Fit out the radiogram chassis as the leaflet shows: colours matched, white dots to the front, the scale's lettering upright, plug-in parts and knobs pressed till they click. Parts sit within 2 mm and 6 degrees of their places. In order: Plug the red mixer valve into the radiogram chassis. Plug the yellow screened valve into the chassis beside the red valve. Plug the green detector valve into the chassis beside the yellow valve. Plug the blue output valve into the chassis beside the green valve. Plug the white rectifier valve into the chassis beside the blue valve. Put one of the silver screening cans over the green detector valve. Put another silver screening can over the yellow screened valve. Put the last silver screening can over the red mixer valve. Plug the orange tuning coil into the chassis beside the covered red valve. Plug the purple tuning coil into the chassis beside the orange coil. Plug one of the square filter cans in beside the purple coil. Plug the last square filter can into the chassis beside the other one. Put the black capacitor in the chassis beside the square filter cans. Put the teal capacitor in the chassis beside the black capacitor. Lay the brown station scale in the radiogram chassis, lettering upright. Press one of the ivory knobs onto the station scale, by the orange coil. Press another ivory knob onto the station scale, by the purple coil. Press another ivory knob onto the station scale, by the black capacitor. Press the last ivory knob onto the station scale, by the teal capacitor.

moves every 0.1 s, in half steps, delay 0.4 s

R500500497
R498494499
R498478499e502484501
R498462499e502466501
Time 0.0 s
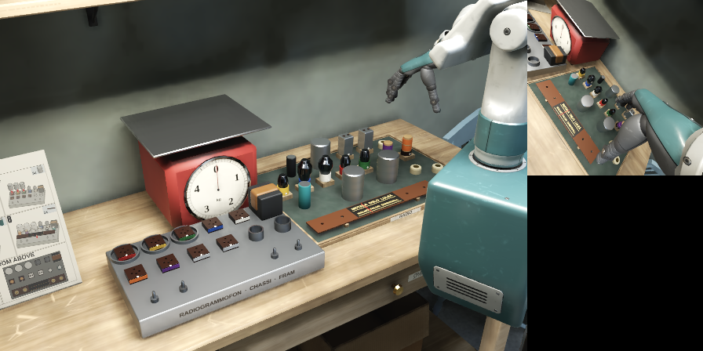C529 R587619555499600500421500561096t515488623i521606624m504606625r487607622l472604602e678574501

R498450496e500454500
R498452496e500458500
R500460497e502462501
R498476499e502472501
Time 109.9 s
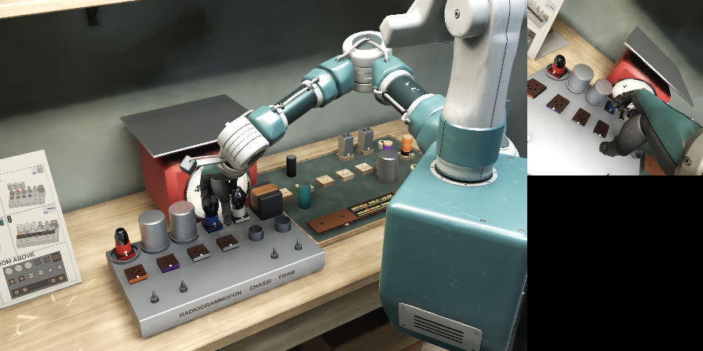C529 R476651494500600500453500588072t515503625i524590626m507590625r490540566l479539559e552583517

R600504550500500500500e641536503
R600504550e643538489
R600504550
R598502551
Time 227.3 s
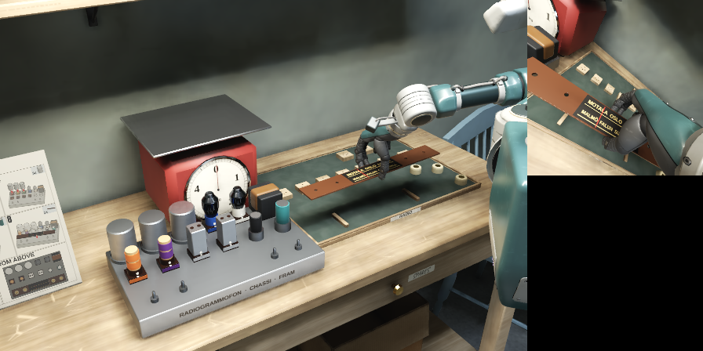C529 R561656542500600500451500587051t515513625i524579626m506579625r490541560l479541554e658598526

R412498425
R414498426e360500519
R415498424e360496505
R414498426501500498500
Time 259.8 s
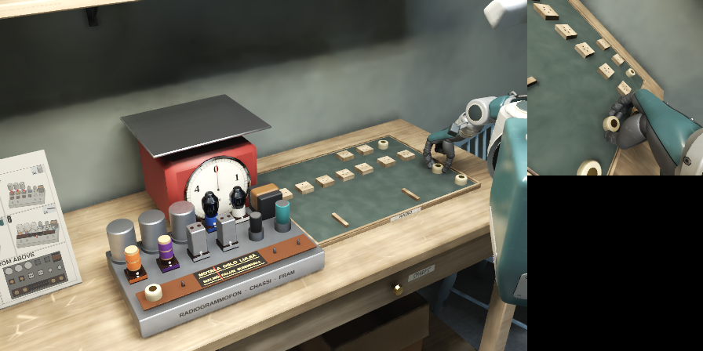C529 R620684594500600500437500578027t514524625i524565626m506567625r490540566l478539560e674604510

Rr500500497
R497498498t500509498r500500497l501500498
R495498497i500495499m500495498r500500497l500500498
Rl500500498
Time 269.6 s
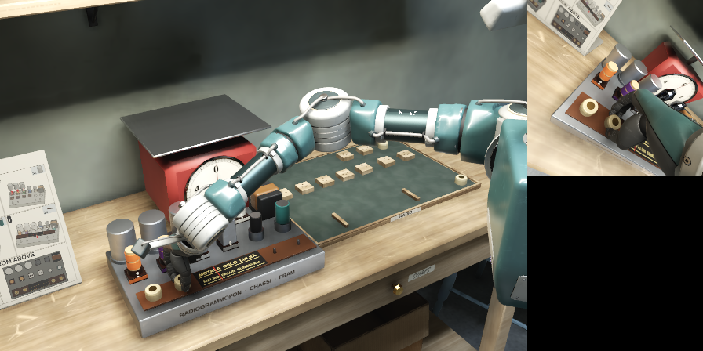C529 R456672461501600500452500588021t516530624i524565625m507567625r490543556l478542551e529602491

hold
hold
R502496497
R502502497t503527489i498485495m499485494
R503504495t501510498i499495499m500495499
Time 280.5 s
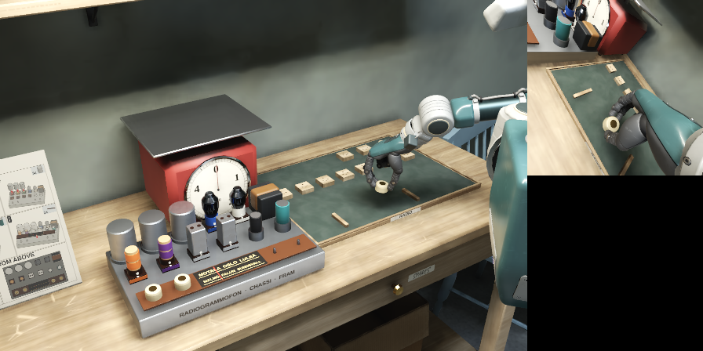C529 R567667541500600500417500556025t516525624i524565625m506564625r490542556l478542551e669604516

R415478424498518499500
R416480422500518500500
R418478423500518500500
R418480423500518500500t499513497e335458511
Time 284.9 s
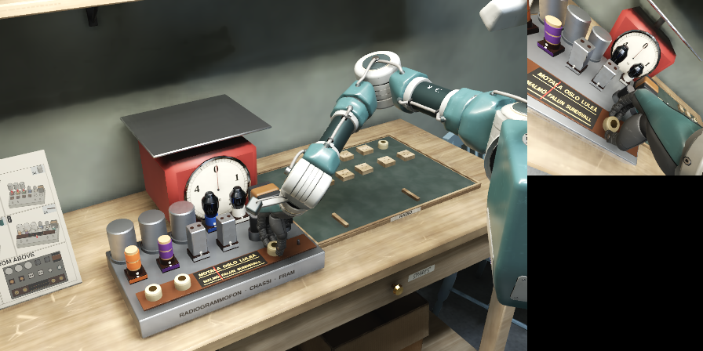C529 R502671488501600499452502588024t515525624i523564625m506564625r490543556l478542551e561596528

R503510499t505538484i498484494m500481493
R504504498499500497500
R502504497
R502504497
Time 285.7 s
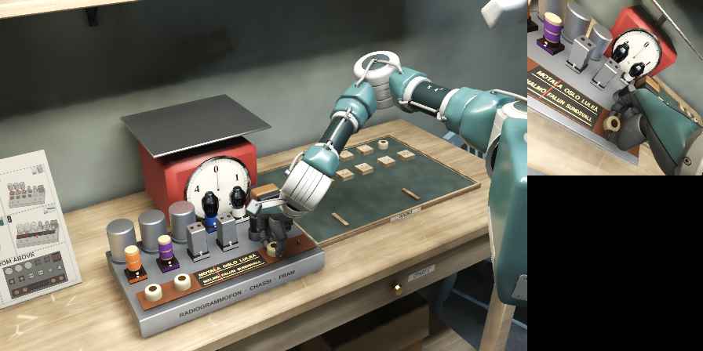C529 R502672488501600499453501588022t516526624i524562624m508564625r490543556l478542551e561596528

R501486498
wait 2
R499494497
R499500497t503530489i497487495m497485493
R501502498t501511498i499496499m499495498
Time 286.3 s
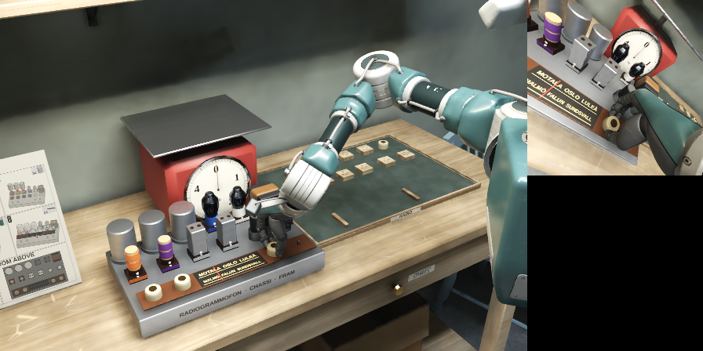C529 R502672488502600499452502588022t516526624i524563625m508563625r490543556l478542551e561596528

Rt500499500i500501500m501500500
Rt500499500i501502500m501501500
Rt500499500i500502500m501502500
Rt500499500i500503500m500503500
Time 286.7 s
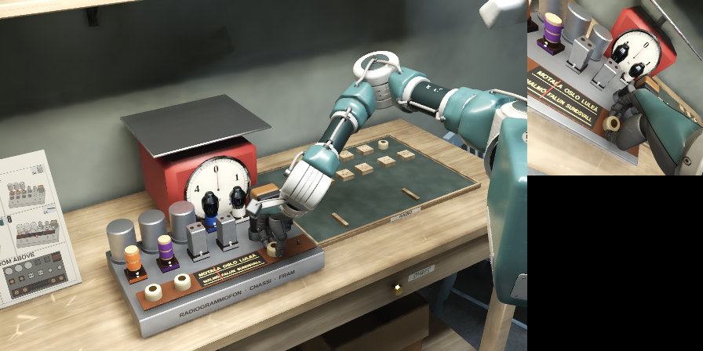C529 R502672488501600499452501588022t516526624i524563625m507563625r490543556l478542551e561596528

Rt500496499i500506500m500507500r500499501l500499501
Rt500492499i500510500m499510500r500500503
Rt500494500r500499505l501498505
Rt500498500m499504500r500497505l501499503
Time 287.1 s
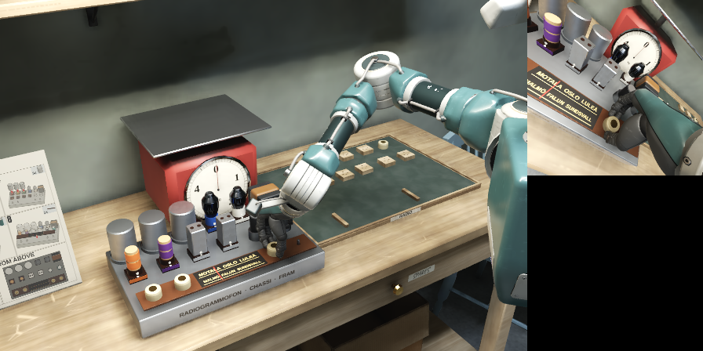C529 R502672488501600499453502588028t516523625i524565625m508566625r490543556l478542551e561596528

R502494497m499501500r500498505l501499506
R502468497r500500503
R502436501r500501503l501499504
R510412515r500500502l500500502e534456518
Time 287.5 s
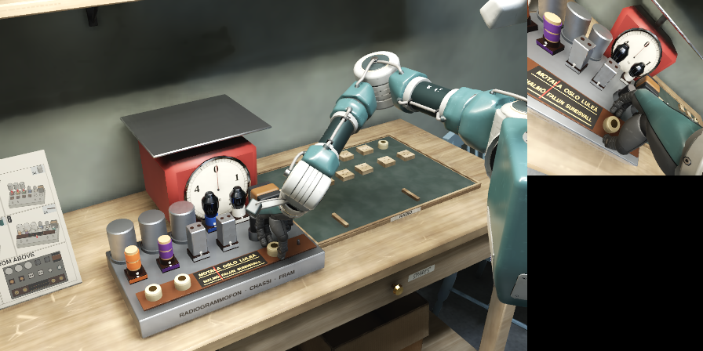C529 R502672488501600499453502588044t515516624i524575625m508575625r490542560l478540554e561596528

R522410534t500499500i499502500m500502500e553454524
R539438563500504500500r500499501
R552474585500508500500
R559498596501508498500
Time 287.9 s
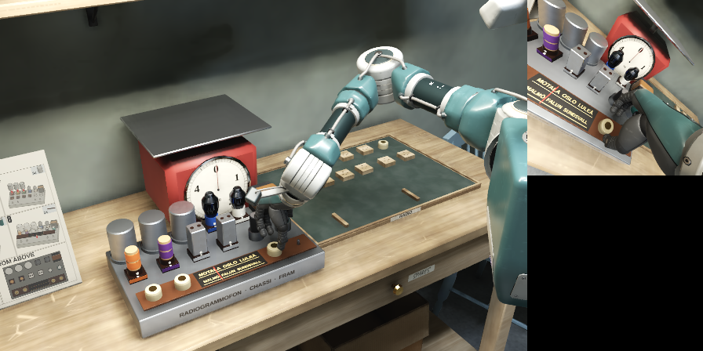C529 R502664488501600498452502588043t515517624i524575625m507576625r490541564l479539559e562594529

R559506596503508499500
R559508596e615516526
R559510596502506501500
R559508596500506500500
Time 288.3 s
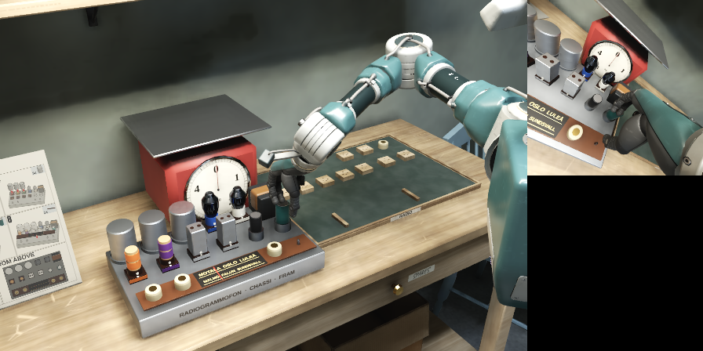C529 R510653502501600498456502590046t515516624i523577625m507577625r490540566l478539560e577589536

R561510597500508500500
R560508599502508501500
R561508597503506499500
R558506597503506499500
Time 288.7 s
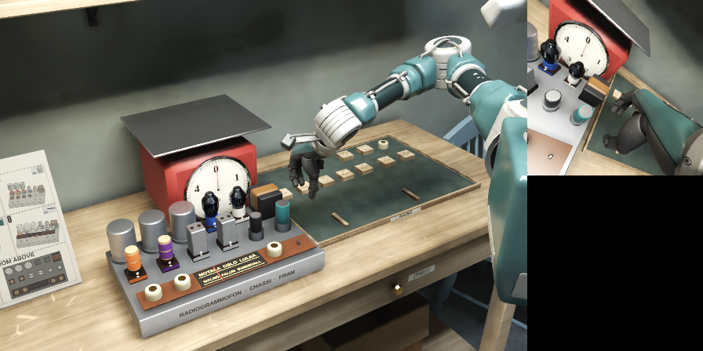C529 R522655523501600499459501591046t515516624i523577625m507578625r490540566l478539560e600592542

R558506597502506501500e582524479
R558508597502508501500e572524477
R561508597502508501500e564524478
R559506596502508501500e554518479
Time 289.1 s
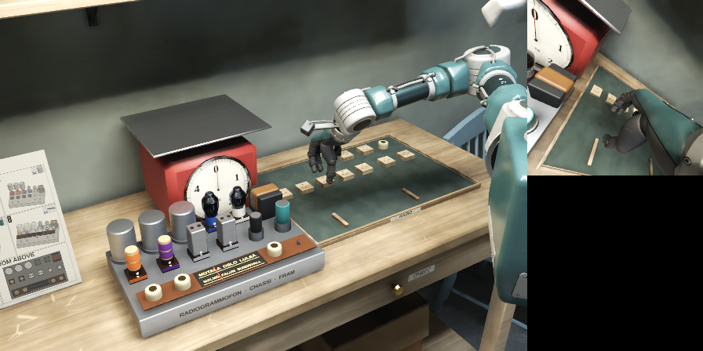C529 R535657543501600499464502593046t515516624i523577625m507578625r490540566l478539560e621597541

R561508597501506498500e546514481
R560508599501506498500e535512484
R560508599503506499500
R560508599502508501500
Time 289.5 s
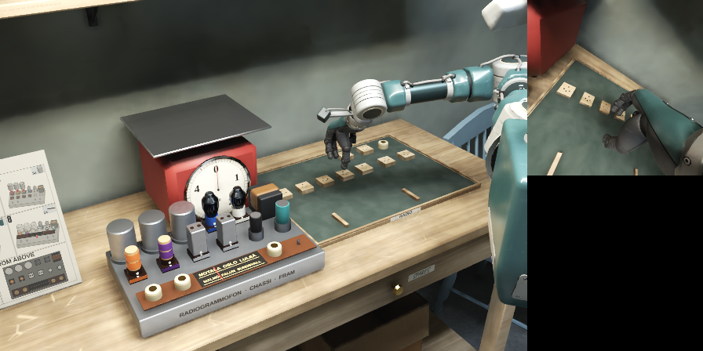C529 R546659563500600499468501595046t515516624i523577625m507578625r490540566l478539560e636602537

R559508596502508501500
R560508599502508501500
R560506599503506499500e497504501
R560506599503506499500
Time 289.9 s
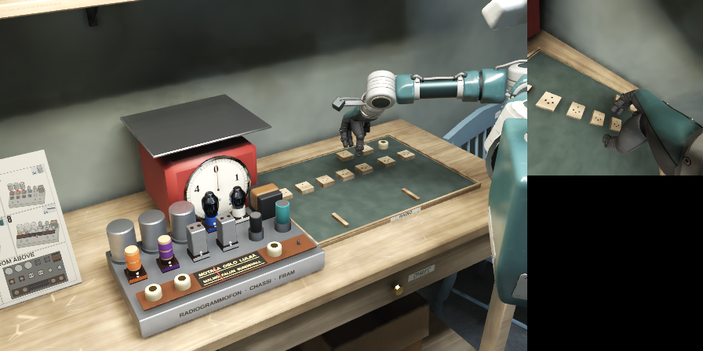C529 R559661584501600499472501596046t515516624i523577625m507578625r490540566l478539560e644604534

R559506596503506499500
R559508596503506499500
R559510596503508499500
R558516595500508500500
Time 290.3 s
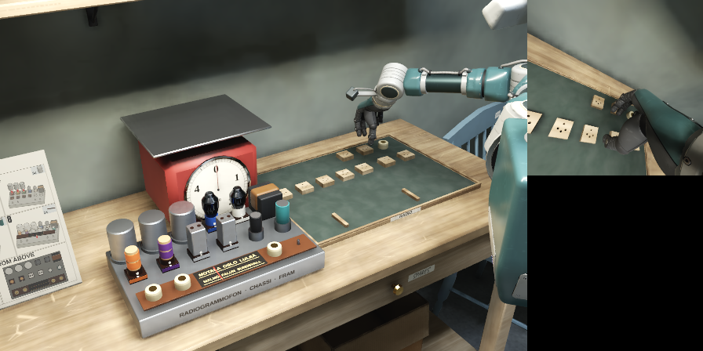C529 R571663604500600499477501597046t515516624i523577625m507578625r490540566l478539560e645604533

R552524584500506500500
R535534555503504499500
R517540522
R504528500
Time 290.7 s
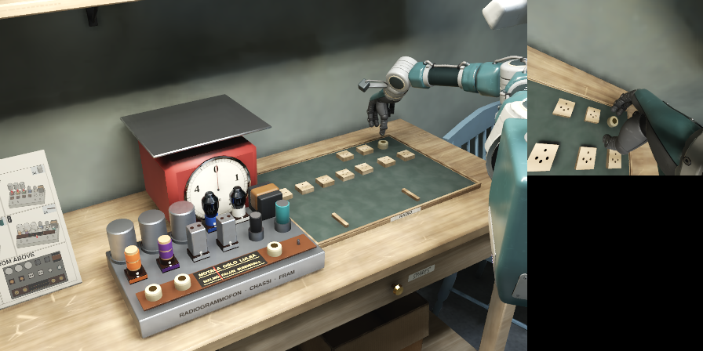C529 R583666625500600499482501598046t515516624i523577625m507578625r490540566l478539560e641603535

hold
R500498493
hold
hold
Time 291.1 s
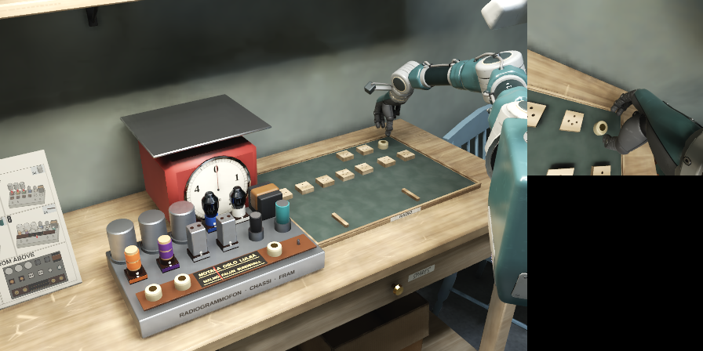C529 R589673635500600499484501599046t515516624i523577625m507578625r490540566l478539560e630600539

hold
hold
R502496489
hold
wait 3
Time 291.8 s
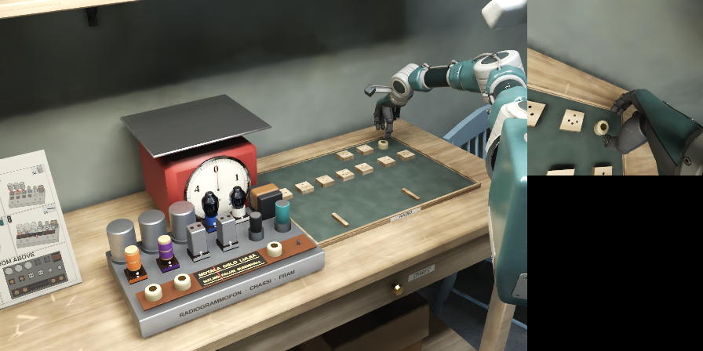C529 R589674635500600500484500599046t515516624i523577625m507578625r490540566l478539560e629600539

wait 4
R500514493
R499532490
R499540490
R500534493t500503500i500498500m500497500
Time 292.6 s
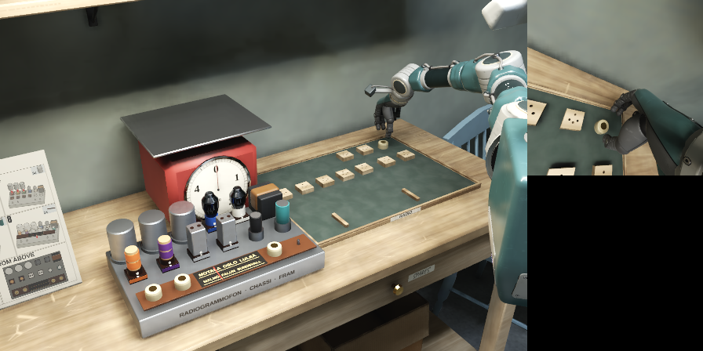C529 R589674635500600500484500599046t515516624i523577625m507578625r490540566l478539560e630600539

R501526494t500505500i500496500m500495500
R502518492m500495500
R502508492t499504500i500496500m500495500
Rt499503500i500497500m500495500
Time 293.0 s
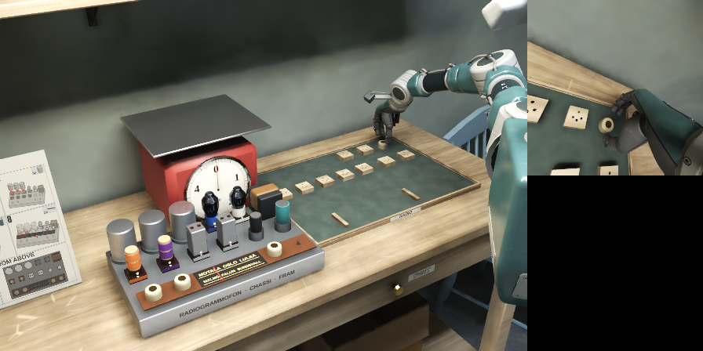C529 R588679634500600500484500599046t515516624i523577625m507578625r490540566l478539560e627601540

Rt500503500i500496500m500495500
Rt500503500m500495500
Rt500504500i500497500m500495500
Rt500504500i500497501m500495500
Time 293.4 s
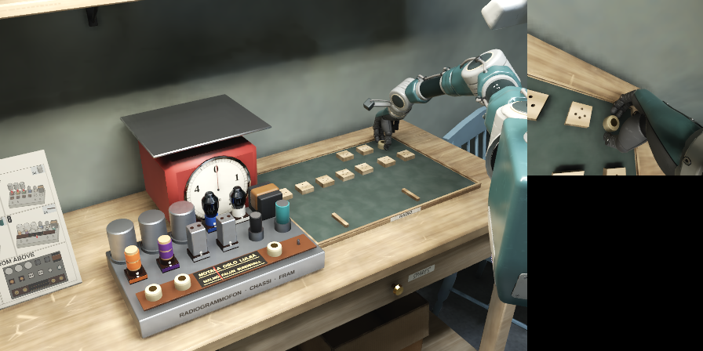C529 R588684635500600500484500599037t515521624i523573625m507572625r490540566l478539560e624601541

Rt500499500i500497500m500500499
Ri500496500
Ri500495500
hold
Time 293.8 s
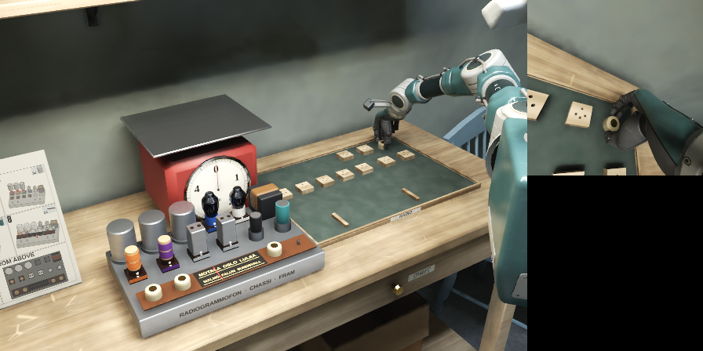C529 R588684635500600500484500599029t515524624i523569625m507567626r490540566l478539560e624601541

Rt500504500i500500499
Rt501509499i500499499m499497500r500500498l501500498
Rm499498500r500500497
Rt501506499i500497500m500497500l501500497
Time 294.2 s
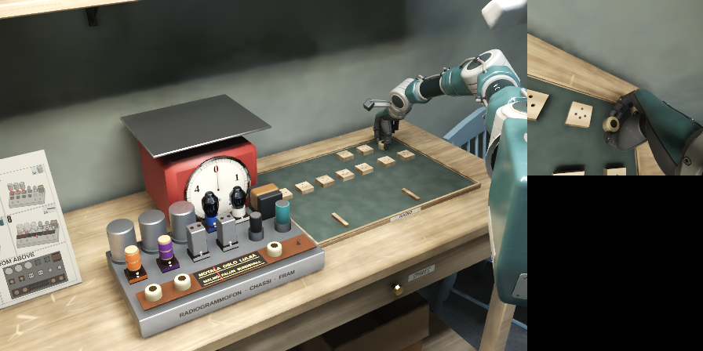C529 R588684635500600500484500599029t515522624i523565625m507567625r490540566l478539560e624601541

Rt500507499i499495499m500496499r500500497
Rt500508498m500495498r500500497l500500498
Rt500509498l500500498
Rr500500497l500500498
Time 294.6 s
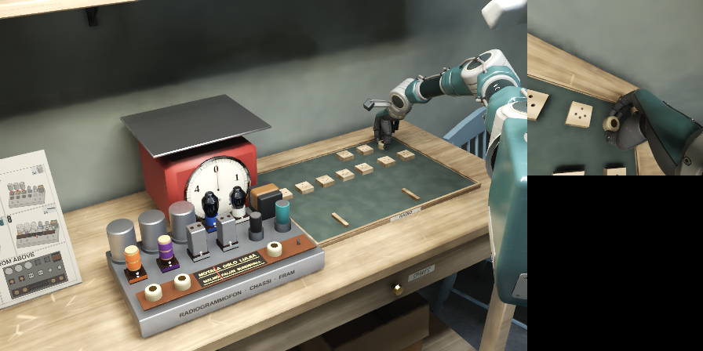C529 R588684635500600500484500599026t515525624i524566625m506566625r490540564l479539558e624601541

R501484491i499495499l500501498
R499462490t500510498r500501497l500501498
R491450469l500501498
R477454433499496502500l500501498
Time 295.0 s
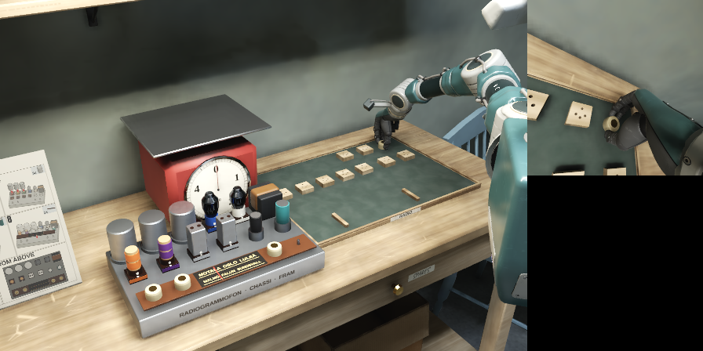C529 R588684635500600500484500599025t515525624i523565625m506566625r491540561l479539555e624601541

R465466402499494502500t501511497i500494498m500495498r499501499
R457476388500492500500t501512497m500494498l500501499
R454484386500492500500r499501499
R452488385497492501500r500501499
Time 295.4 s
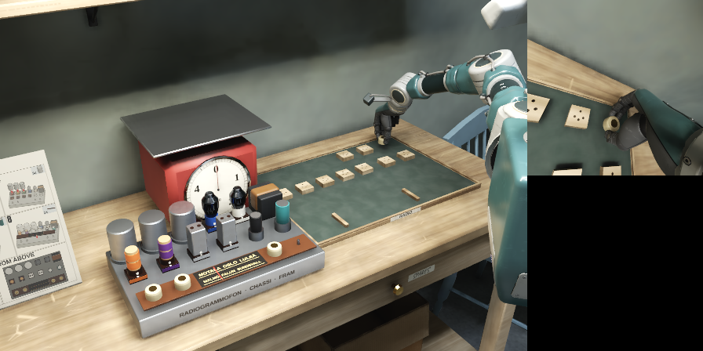C529 R588679633500600500484500599025t515525624i523565625m506566625r491541558l479540553e629601539

R455490385497492501500r500502499
R455490385497492501500
R455492385497492501500
R455492385497492501500
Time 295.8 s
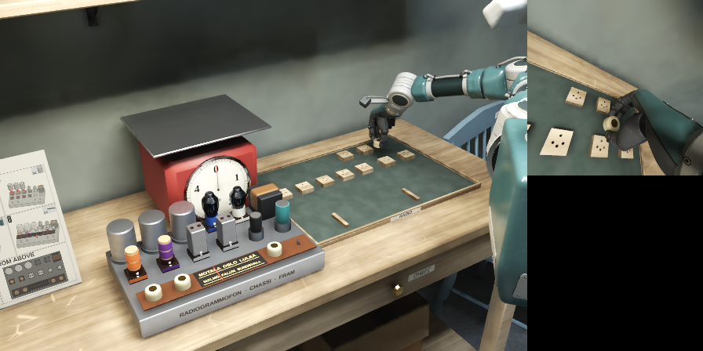C529 R580673613500600501480499598024t515525624i524564625m506566625r490542557l478542551e645602533

R455492385498492499500
R455490385498492499500e493502503
R454488386497492501500e487506506
R455488387497494501500e479504511
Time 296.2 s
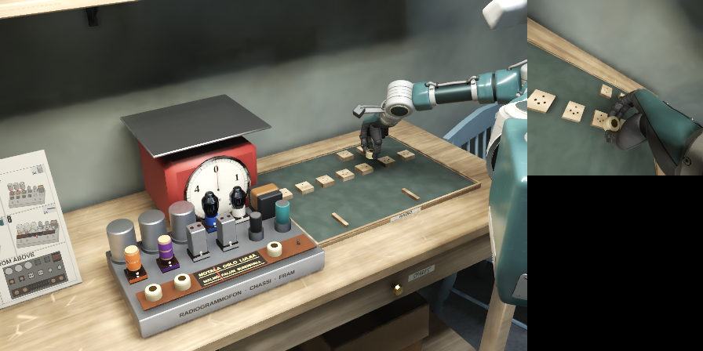C529 R571670591500600501475499597024t515526624i524564625m506566625r490543556l478542551e651601530

R455488387498492499500
R454490389498492499500
R450488391498492499500
R448488392497492501500
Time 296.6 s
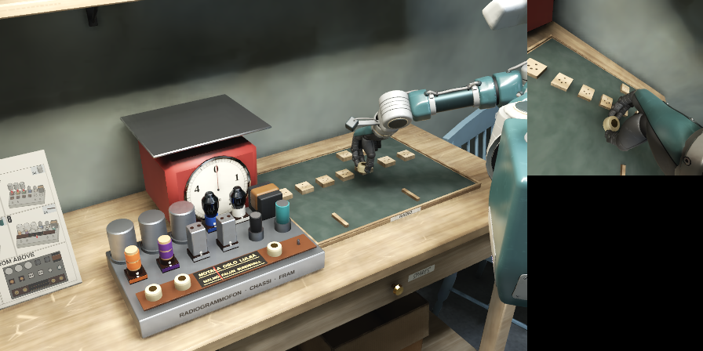C529 R562668568500600501470499595024t515526624i524564625m506566625r490543556l478542551e650602531

R444488395497492501500
R441488395498492499500
R437488398500492500500
R434488400500494500500e374488520
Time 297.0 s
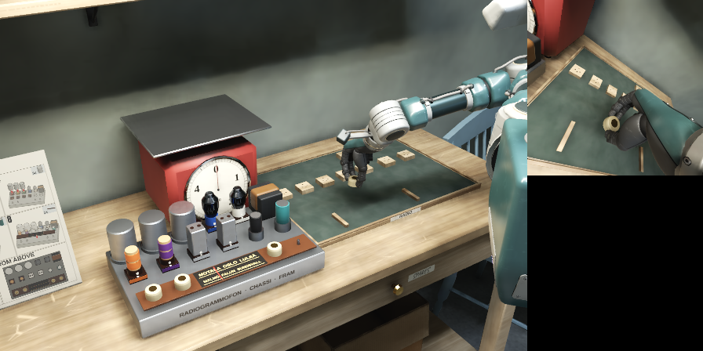C529 R552666546500600500465500594024t515526624i524564625m506566625r490543556l478542551e642601535

R432488404500494500500
R428488406500494500500
R428490406498492499500
R430488407498492499500
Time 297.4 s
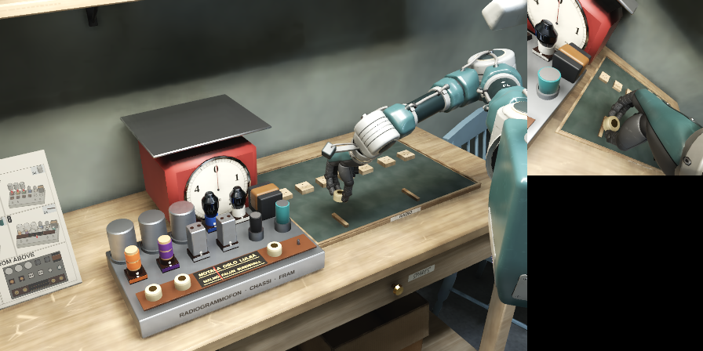C529 R540664525500600500460500592024t515526624i524564625m506566625r490543556l478542551e622599541

R440496420500494500500
R458508445500496500500
R478514471
R493510489
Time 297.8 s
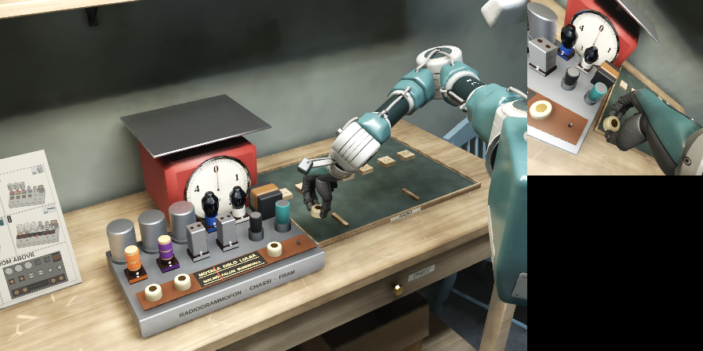C529 R525661506500600500456500590024t515526624i524564625m506566625r490543556l478542551e593598541

R500502496
hold
hold
hold
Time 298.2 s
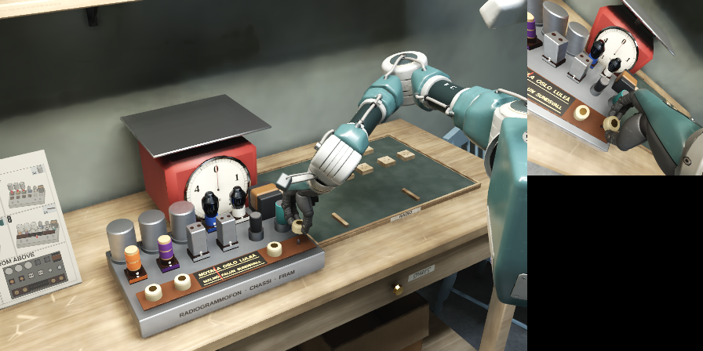C529 R515662494501600500453501588024t515526624i524564625m506566625r490543556l478542551e577599536

hold
R502500501
R501500503
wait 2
Re497462498
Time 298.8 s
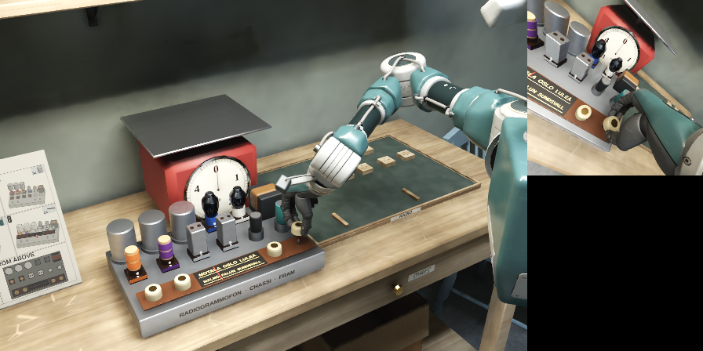C529 R515663494500600500453501588024t515526624i524564625m506566625r490543556l478542551e576599536

hold
Rt502512498i498494499
hold
hold
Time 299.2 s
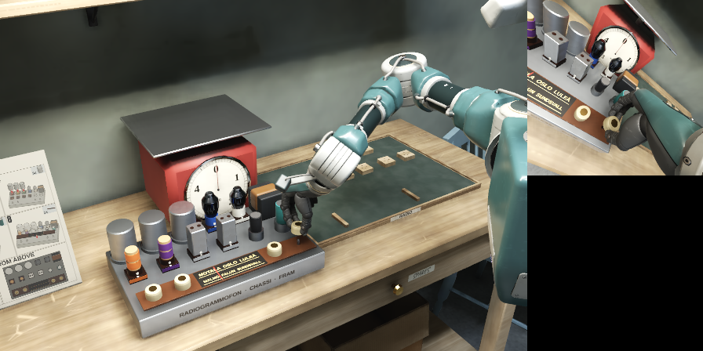C529 R515663495501600500453501588024t515526624i524564625m506566625r490543556l478542551e577599536

hold
hold
R501510498503500499500
R501522498504500498500
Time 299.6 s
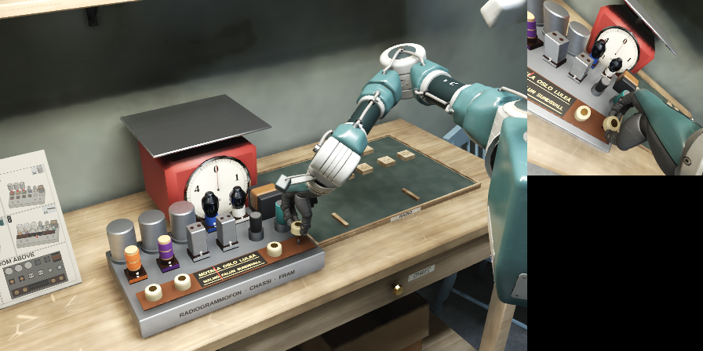C529 R515663494500600500453500588025t516526624i523565625m506565625r490543556l478542551e576594536

R501528498504500498500
R501524498
R501522498
R502518497t500512497i499493498
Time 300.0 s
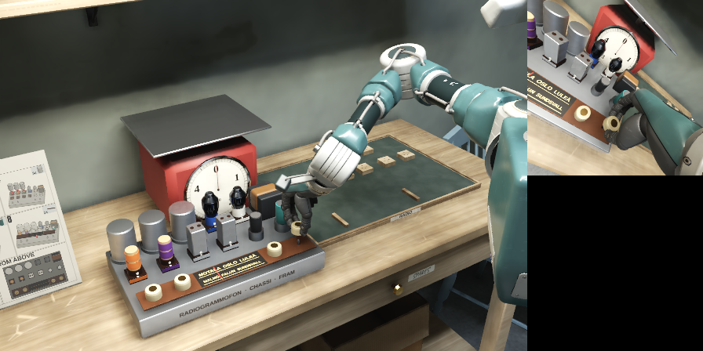C529 R515664495500600500453500588025t516526625i523565626m506565625r490543556l478542551e575595536

R502512497
hold
hold
hold
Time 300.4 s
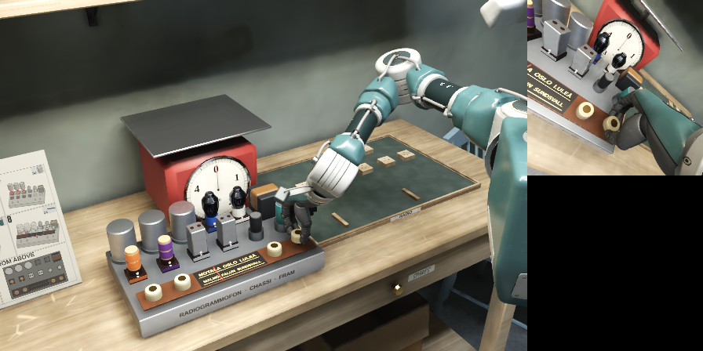C529 R515669495502600502453499588025t516526625i523565626m506565625r490543556l478542551e574597535

R501506498t501521493i499489496m500490496r500500501
R502516497t502533487i498482493m499484493
R502522497t503536485i498481493m499482492
R502522497501500498500t504537484i497481493m499482492
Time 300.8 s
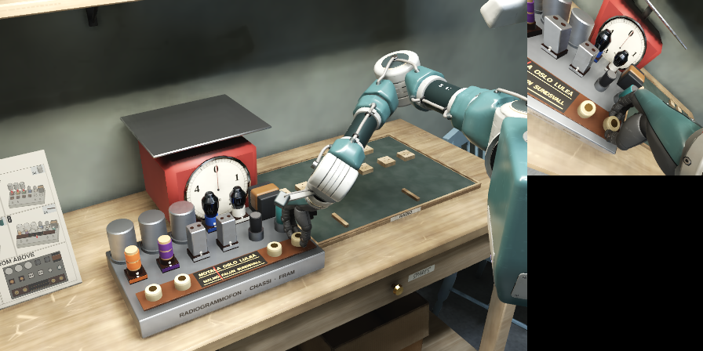C529 R515671495502600502453499588024t515526624i523565625m506565625r490543556l478542551e573598535

R504522498r500500499
Rt505537484i497483494m499482493
R503512499
R503504499
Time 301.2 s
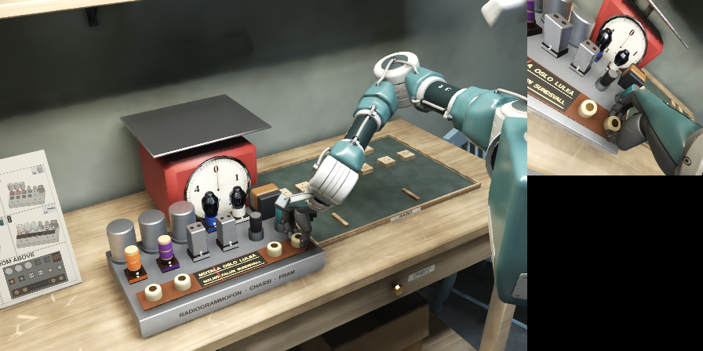C529 R515672495501600502453499588022t515527624i524563625m506565624r490543557l478542551e573599535

hold
R504504498
hold
hold
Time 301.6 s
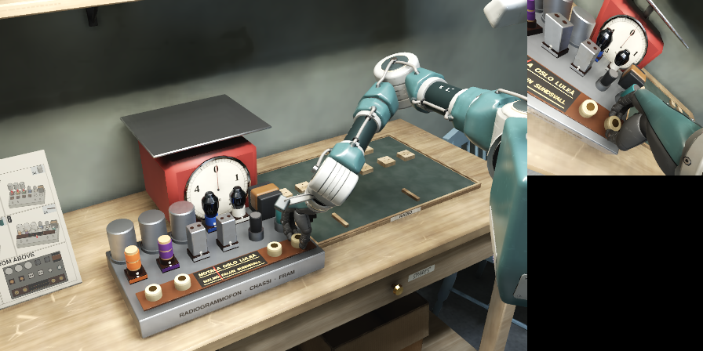C529 R515672495501600503453498588022t515527624i523563625m507565624r490543556l478542551e572599535

R503494499
R503486499e503488502
R501486498
hold
hold
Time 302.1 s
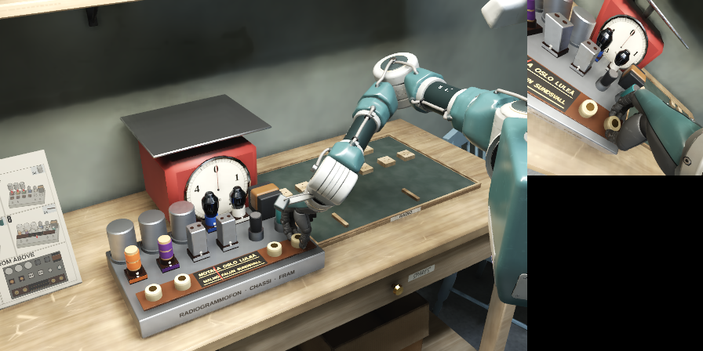C529 R515672495502600502453499588022t515527624i523563625m507565624r490543556l478542551e573599535

hold
R501494498
R501500498t502530489i498486495m499486494
R501502498t501510498i499495499m500495499
